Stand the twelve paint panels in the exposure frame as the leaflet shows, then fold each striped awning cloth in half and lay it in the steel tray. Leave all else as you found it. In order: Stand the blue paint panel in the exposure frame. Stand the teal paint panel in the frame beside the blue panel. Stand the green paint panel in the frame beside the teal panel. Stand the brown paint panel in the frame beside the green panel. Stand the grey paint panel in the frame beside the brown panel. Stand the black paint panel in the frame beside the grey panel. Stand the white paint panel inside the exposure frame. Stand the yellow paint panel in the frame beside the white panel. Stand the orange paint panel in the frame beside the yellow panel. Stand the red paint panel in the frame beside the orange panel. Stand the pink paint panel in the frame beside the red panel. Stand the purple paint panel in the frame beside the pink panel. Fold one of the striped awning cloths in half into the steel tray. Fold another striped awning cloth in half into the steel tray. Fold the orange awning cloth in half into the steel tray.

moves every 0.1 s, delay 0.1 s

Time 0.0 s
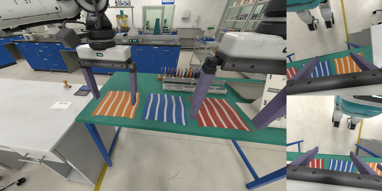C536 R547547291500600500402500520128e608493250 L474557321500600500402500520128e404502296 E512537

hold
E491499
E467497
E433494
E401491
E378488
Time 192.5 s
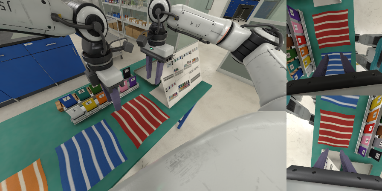C547 R511580349500600500433500574046e581531329 L471580312499600500568500426046e423491259 E473548

hold
hold
hold
R501508500 L501508500
R502517501 L502517501
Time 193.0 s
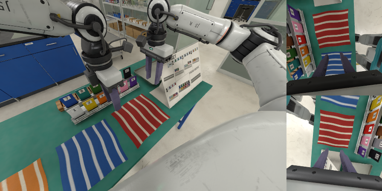C547 R511580349500600500433500574046e581531329 L471580312500600500568500426046e423491259 E473548

R503526502 L503526502
R504532502 L504531502
R504533502 L504533501
R504532502 L504533502
R504532502 L504533502
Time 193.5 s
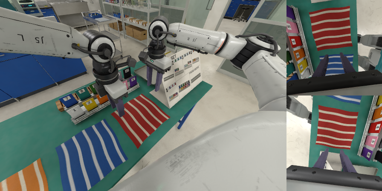C547 R512594350500600500433500574046e584537328 L472594313499600499568500426046e425497264 E473548

R504533502 L504532502
R504533501 L504532502e507514509
R504532501 L503532502e508515509
R503532502 L503532502e502519508
R502532502 L502532501e498525509
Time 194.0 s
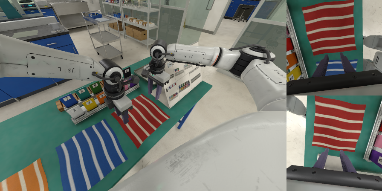C547 R515612351500600500433500574046e586544327 L474612314499600499568500426046e429506270 E473548

R500532500 L501533500e497527508
R500532500 L500532500501500499500e493529506
R501526500 L500526500e495523504
R500518500 L500518501
R500509500 L500509500
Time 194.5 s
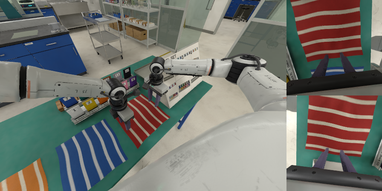C547 R515629351500600500433500574046e585550326 L475629314500600500568500426046e427520274 E473548

hold
hold
hold
R500501500 L500501500
R500502500 L500502500
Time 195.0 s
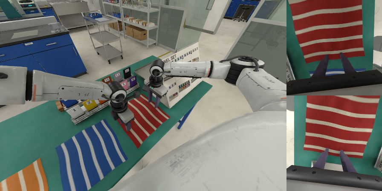C547 R515631351500600500432500574046e585551326 L475631314500600500568500426046e427522274 E473548

L500503500
R500502500 L500504500
R500503500 L500504500
R500504500 L500504500
R500503500 L500504500
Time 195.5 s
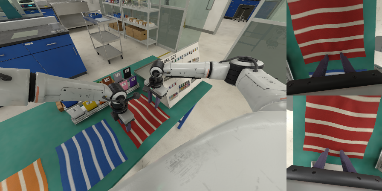C547 R515633351500600500433500574046e585551326 L475633314500600500568500426046e428523274 E473548

R500503500 L500503500
R499503500500500500496 L500503500500500500496
R499503500 L500504500
R500503500 L500504500
R501503500 L500505500500500500497
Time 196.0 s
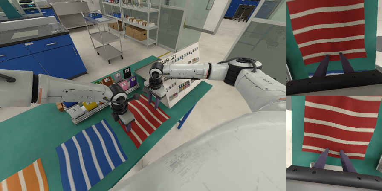C547 R515634351500600500433500574046e584552326 L475635314500600500568500426043e428524275 E473548

R500503500
R500503501 L500504500
R500504501500500500496 L500504500500500500497
L500503500
hold
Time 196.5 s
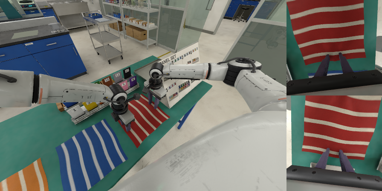C547 R515635351500600500433500574039e584552326 L475635315500600500568500426038e428524275 E473548

R500503500
R500503500500500500495 L500504500500500500496
hold
R500503501
L500503500
R500504501500500501496 L500503500500500500495
hold
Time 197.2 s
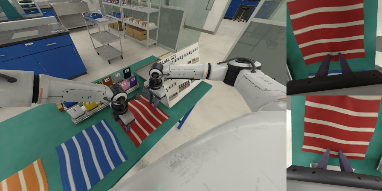C547 R515635351500600500432500574034e584552326 L475635314500600500568500426034e428524275 E473548

hold
R500503501 L499504501
R500503501500500500495 L499503501500500500496
R500504501
hold
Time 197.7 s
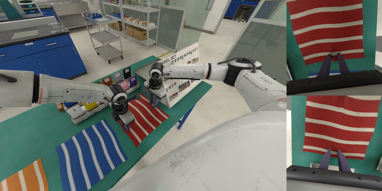C547 R515635351500600500433500574026e584552326 L475635314500600500568500426026e428524275 E473548

hold
R500503501500500500496 L499503500500500500496
hold
L499504500500500500497
hold
R500503501500500500496 L499503500500500500497
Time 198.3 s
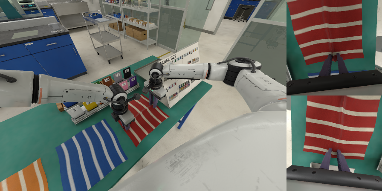C547 R515635351500600500433500574023e584552326 L475635314500600500568500426020e428524275 E473548

hold
R500503500500500501497
hold
R501502500500500500497 L499503501500500500496
hold
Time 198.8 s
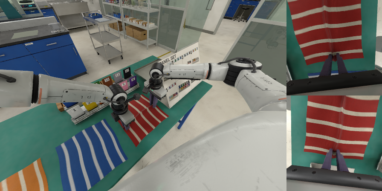C547 R515635351500600500433500574014e584552326 L475635314500600500568500427014e428524275 E473548

R500503501
L499504500
R500503501500500500497 L499503500500500501496
R500503501500500500497
R500503501500500500497 L499503501500500500497
L499504501
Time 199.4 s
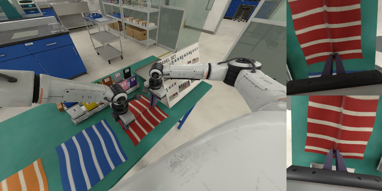C547 R515635351500600500433500574011e584552326 L475635314500600500568500427011e428524275 E473548

R500502501
L499503500
R500503501500500500495 L499503500500500500495
hold
hold
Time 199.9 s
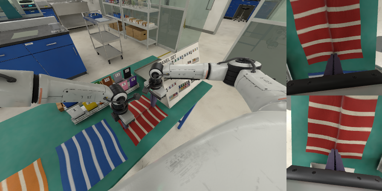C547 R515635351501600500432500574002e584552326 L475635315500600500568500427002e428524275 E473548

hold
L500504500
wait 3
R500498501 L500499500
R500492501 L500493500e493500498
R500486500500500501500 L500487500e491501498
R500483500 L500484499
R500483500499500500500 L499483500
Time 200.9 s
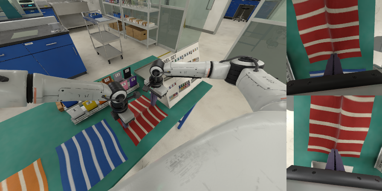C547 R515630351500600501432499574002e585551326 L475631314500600500568500427002e426524274 E473548

R500483500 L499482500499501500500
R500482500 L500482500
R500482499 L500482499
R500482499 L499482499
R499482499 L499482500
